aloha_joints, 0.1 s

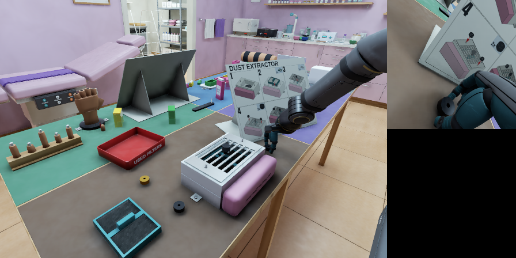R joints -11 31 -27 114 -46 8 77, 508 -146 15, 0 0 -100, 74 -67 0, 20, tips 13 17 104, 13 62 105, 5 36 62. Torso joints 513. Base. Camera 254 505 428, 61 -63 -47, -71 -70 2
[-0.185, 0.543, -0.469, 1.993, -0.805, 0.138, 1.351, 0.25, 0.013, 0.017, 0.104, 0.013, 0.062, 0.105, 0.005, 0.036, 0.062, 0.513, 0.000, 0.000, 0.000]

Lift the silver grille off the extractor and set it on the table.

[-0.101, 0.450, -0.371, 1.993, -0.801, 0.227, 1.294, 0.23, 0.013, 0.019, 0.104, 0.013, 0.061, 0.105, 0.005, 0.036, 0.062, 0.513, 0.000, 0.000, 0.000]
